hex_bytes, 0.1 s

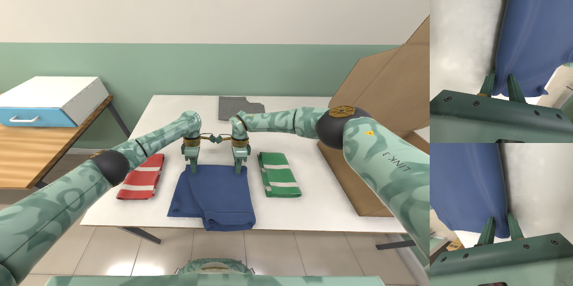R 99 546 329, 1 93 -37, 0 37 93, 27. L -90 546 332, 0 92 -38, 0 -38 -92, 28. Base. Head 0 49. Camera 566, 0 75 66, 100 0 0

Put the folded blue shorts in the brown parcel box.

8007F6800822803800C688008088047E4801800C4B800800800800800
